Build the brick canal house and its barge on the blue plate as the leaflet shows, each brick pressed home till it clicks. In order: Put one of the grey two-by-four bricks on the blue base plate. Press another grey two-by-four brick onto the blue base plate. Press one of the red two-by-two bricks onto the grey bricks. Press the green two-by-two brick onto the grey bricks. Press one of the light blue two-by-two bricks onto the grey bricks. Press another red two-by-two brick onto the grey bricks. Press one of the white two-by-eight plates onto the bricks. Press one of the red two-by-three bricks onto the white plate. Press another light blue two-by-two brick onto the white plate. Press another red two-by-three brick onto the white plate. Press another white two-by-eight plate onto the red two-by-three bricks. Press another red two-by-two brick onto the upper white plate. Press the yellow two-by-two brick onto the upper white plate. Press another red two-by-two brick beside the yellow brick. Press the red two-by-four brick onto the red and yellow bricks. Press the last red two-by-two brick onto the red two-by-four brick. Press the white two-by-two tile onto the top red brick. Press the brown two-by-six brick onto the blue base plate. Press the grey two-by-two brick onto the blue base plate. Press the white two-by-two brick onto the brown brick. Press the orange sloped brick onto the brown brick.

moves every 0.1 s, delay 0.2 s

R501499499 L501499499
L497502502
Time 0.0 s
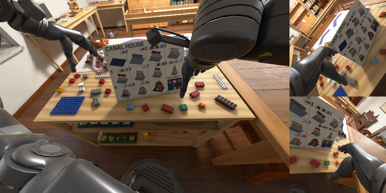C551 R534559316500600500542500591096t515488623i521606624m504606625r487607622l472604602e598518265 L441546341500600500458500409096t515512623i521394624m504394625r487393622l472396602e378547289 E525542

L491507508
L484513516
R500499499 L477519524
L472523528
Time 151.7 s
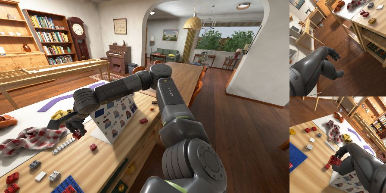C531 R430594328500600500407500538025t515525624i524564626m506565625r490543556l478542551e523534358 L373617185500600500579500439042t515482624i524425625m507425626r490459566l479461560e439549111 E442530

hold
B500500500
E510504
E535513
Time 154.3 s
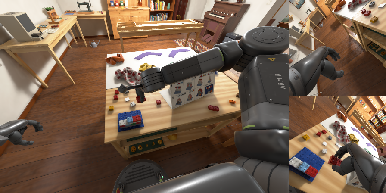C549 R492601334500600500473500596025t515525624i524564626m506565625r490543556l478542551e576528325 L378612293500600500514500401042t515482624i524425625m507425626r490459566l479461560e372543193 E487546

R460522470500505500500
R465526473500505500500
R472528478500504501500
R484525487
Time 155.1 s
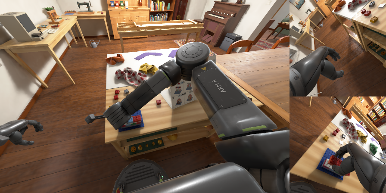C549 R473619320500600500482500598025t515525624i524564626m506565625r490543556l478542551e543541329 L379612293500600500514500401042t515482624i524425625m507425626r490459566l479461560e372543194 E487546

hold
hold
hold
hold
hold
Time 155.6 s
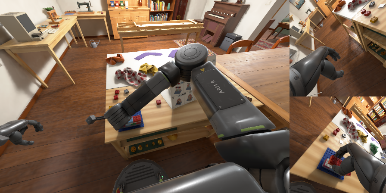C549 R473620320500600500482500598025t515525624i524564626m506565625r490543556l478542551e543541329 L379612293500600500514500401042t515482624i524425625m507425626r490459566l479461560e372543194 E487546

R502498500
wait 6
R500503499
R500507499
R501509499500499500500
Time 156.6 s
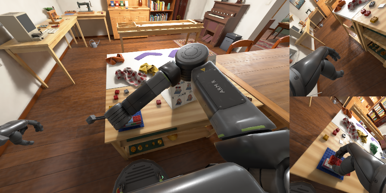C549 R473620320500600500482500598025t515525624i524564626m506565625r490543556l478542551e543541329 L379612293500600500514500401042t515482624i524425625m507425626r490459566l479461560e372543194 E487546

R501510500
R502509500
R502507500
R501505500
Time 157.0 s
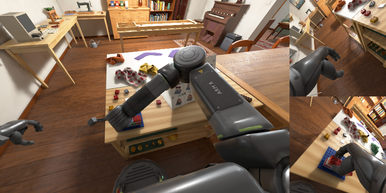C549 R473624319500600500481500598025t515525624i524564626m506565625r490543556l478542551e542544329 L379612293500600500514500401042t515482624i524425625m507425626r490459566l479461560e372543194 E487546

R501505501
R501507501
R501511500
R501513500
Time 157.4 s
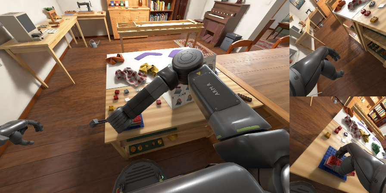C549 R473626320500600500481500598025t515525624i524564626m506565625r490543556l478542551e542545329 L379612293500600500514500401042t515482624i524425625m507425626r490459566l479461560e372543194 E487546

R502515500
R502516500
hold
hold
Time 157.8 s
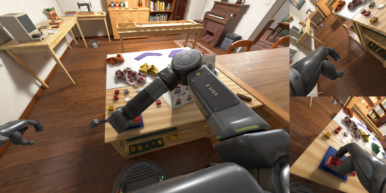C549 R472627321499600501481499598025t514524624i524563625m506564624r490543556l478542551e541546330 L378612293500600500514500401042t515482624i524425625m507425626r490459566l479461560e371543195 E487546

hold
R502506499
R502499499
R503499500499501500500
hold
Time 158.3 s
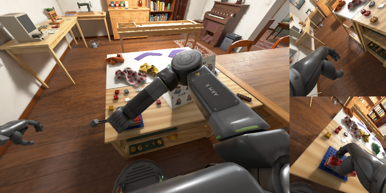C549 R472626320500600500481500598025t514523624i524563625m506564624r490543556l478542551e541545329 L379612293500600500514500401042t515482624i524425625m507425626r490459566l479461560e372543194 E487546

R502500500500501500500
R501501500
R501501500
R502500499
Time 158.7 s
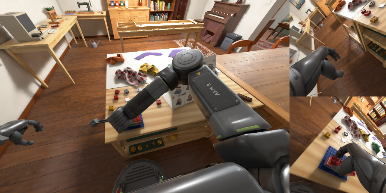C549 R473626320500600500482500598025t514523624i524563625m506564624r490543556l478542551e542546329 L379612293500600500514500401042t515482624i524425625m507425626r490459566l479461560e372543194 E487546

hold
R501501500
R500506500
R500510500
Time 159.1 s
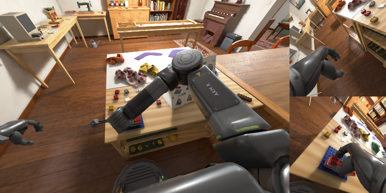C549 R473627320500600500482500598025t514523624i524563625m506564624r490543556l478542551e542546329 L379612293500600500514500401042t515482624i524425625m507425626r490459566l479461560e372543194 E487546

R501512500
R501512500
hold
hold
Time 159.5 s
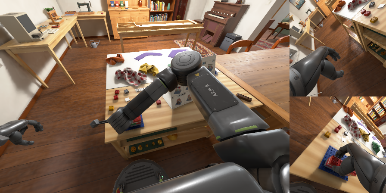C549 R473628320499600501482499598025t514523624i524563625m506564624r490543556l478542551e541547329 L378612293500600500514500401042t515482624i524425625m507425626r490459566l479461560e372543194 E487546

hold
R501506500t502521495i499490497m500492497
R501502500t500501500i500500501m500499500
R501501500t500499500i500501500m500501500
R501499499t500499500i500502500m500501500
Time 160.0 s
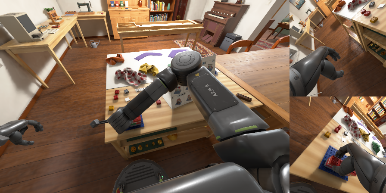C549 R473628320500600500483500598027t514522625i524563625m506564624r490543556l478542551e541546329 L379612293500600500514500401042t515482624i524425625m507425626r490459566l479461560e372543194 E487546

R501489499t500499499i500502499m500502500
R502478501500501500500t500498500i500502500m500502500
R507473511500506500500t501494500i500509500m500509501r500500503l501498502
R513476522500511500500t501493500i500513500m500512501r500499504l500499503
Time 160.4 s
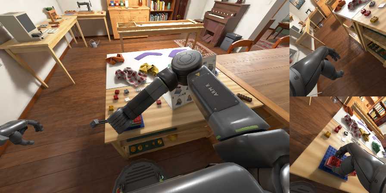C549 R473623320500600500483500599031t514520624i524566625m506567624r490543556l478542551e542544329 L379612293500600500514500401042t515482624i524425625m507425626r490459566l479461560e372543193 E487546

R519484531500515500500t501496500r500497505l501498506
R521491535500518500500r500498505
R522497536500519500500r500500504l500500503
R521499536500519500500r500501503l500500502
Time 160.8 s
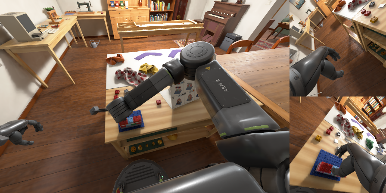C549 R479617329500600500500500600049t514514624i524578625m506578625r490541561l479540556e550539329 L379612293500600500514500401042t515482624i524425625m507425626r490459566l479461560e372543194 E487546

R522500536500519500500t500501500r500500502l500500502
R522499535500519500500
R522500535501519500500r500499501
R522500536501519500500
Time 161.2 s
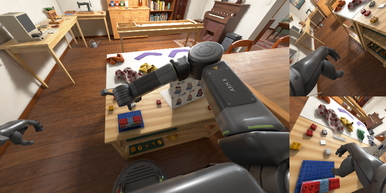C549 R489616347499600499531501595049t515515624i524579625m506579625r490541565l479540559e555540330 L379612293500600500514500401042t515482624i524425625m507425626r490459566l479461560e372543194 E487546

R522500536500519500500r500500501
R522499536500519500500
R522499536500519500500
R522499535500519500500
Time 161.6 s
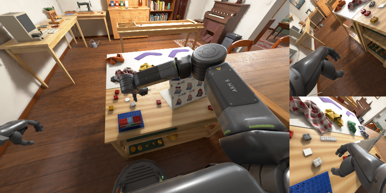C549 R497616360499600500554501584049t515515624i524579625m506579625r490540566l479540559e558542330 L379612293500600500514500401042t515482624i524425625m507425626r490459566l479461560e372543193 E487546

R522500536501519499500
R522500536501519499500
R522500535500519500500
R521499535500518500500
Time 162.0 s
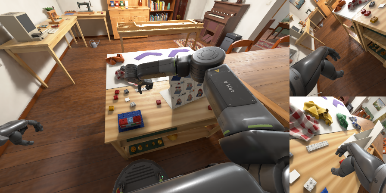C549 R506616375500600500575500566049t515515624i524579625m506579625r490540566l479540559e556545330 L379612293500600500514500401042t515482624i524425625m507425626r490459566l479461560e372543193 E487546

R520499532501517500500
R518499529501516500500
R513499521501511500500
R509499514501507500500
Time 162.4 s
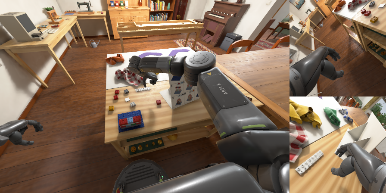C549 R515616390500600500590500544049t515515624i524579625m506579625r490540566l479540559e550549330 L379612293500600500514500401042t515482624i524425625m507425626r490459566l479461560e372543193 E487546

R506498508501504500500
hold
R502499500500501500500
hold
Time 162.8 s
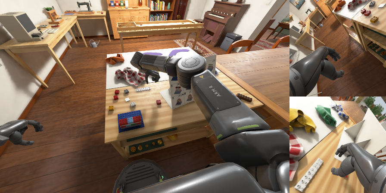C549 R518616395500600500594500535049t515515624i524579625m506579625r490540566l479540559e546551329 L379612293500600500514500401042t515482624i524425625m507425626r490459566l479461560e372543193 E487546

hold
hold
hold
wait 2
R501499499
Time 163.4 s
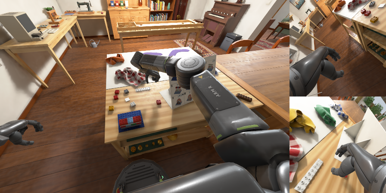C549 R518616395500600500594500534049t515515624i524579625m506579625r490540566l479540559e546551329 L379612293500600500514500401042t515482624i524425625m507425626r490459566l479461560e372543193 E487546

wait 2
Rt500499500i499501500
Rt500494501i498508502m499491497
Rt500484501i495518501m499474480
Rt500478499i494522499m500468461
Rt501480498i494517497m501478457
Rm501491472
Rm500499489
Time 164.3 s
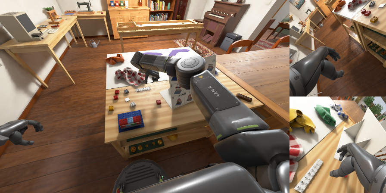C549 R518616395500600500594500534063t515496625i518600626m505548595r490540566l479540559e546551329 L379612293500600500514500401042t515482624i524425625m507425626r490459566l479461560e372543193 E487546

Rm500499496
Rm500500498
R500500500500498500500t499510501i499495501
R498501500500494500500t499515501i499489501
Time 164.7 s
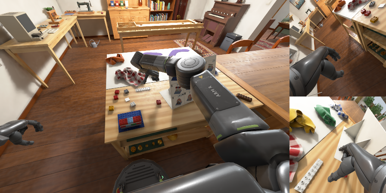C549 R518616395500600500594500534071t515488623i516605624m506544575r490540566l479540559e546551329 L379612293500600500514500401042t515482624i524425625m507425626r490459566l479461560e372543193 E487546

R497503500500489500500t500515499i500489501
R496504501500485500500t500511493i500488495
R495505502500483501500t501512485i500488488
R494505502501482501500t501510485i501487483
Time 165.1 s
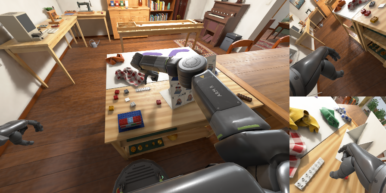C549 R516618396500600500588500547046t515506622i515591624m506544574r490540566l479540559e549550330 L379612293500600500514500401042t515482624i524425625m507425626r490459566l479461560e372543193 E487546

R494506502501481500500t500504491i501493489
R494506502500481500500t500503495i501497494
R493506502500481500500t500503499i500499501
R494505502500481500500t500509498i500493499m500500497r500500498l500500498
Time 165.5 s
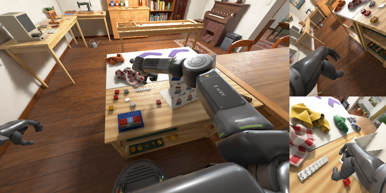C549 R513621397500600500569500572030t516516607i516578608m506544574r490540566l479540559e553550330 L379612293500600500514500401042t515482624i524425625m507425626r490459566l479461560e372543193 E487546

R494505502500481501500t500502500i500499499m500500499r499500500l500499500
R494505502500481501500t500498499m500500501r500500501
R494506502500481500500t500496500r500500501
R494506502500481500500m500500501
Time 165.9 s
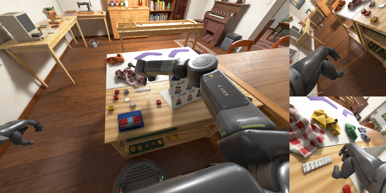C549 R510623398500600500549500587025t516519607i516576608m506544573r490540566l478539559e558550330 L379612293500600500514500401042t515482624i524425625m507425626r490459566l479461560e372543193 E487546

R494506502500481500500
R493506502500481501500
R494506502500482501500
R494506502501482501500
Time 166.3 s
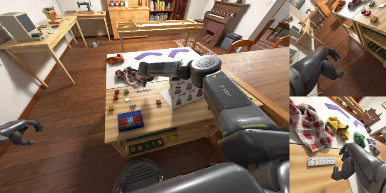C549 R507626399500600500523500597028t516517607i516577608m506544574r490540566l478539559e561551330 L379612293500600500514500401042t515482624i524425625m507425626r490459566l479461560e372543193 E487546

R494506501501481500500
R494507502500481500500
R494508502500482500500
R495511502500484501500
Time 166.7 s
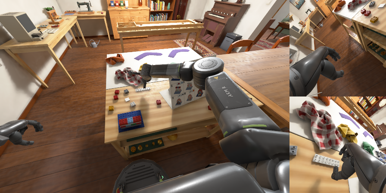C549 R503630400500600500492500600028t516517607i516577608m506544574r490540566l478539559e564553330 L378612293500600500514500401042t515482624i524425625m507425626r490459566l479461560e372543193 E487546

R496513501500488501500
R498514501500493501500
R499512500500497500500
R501507499
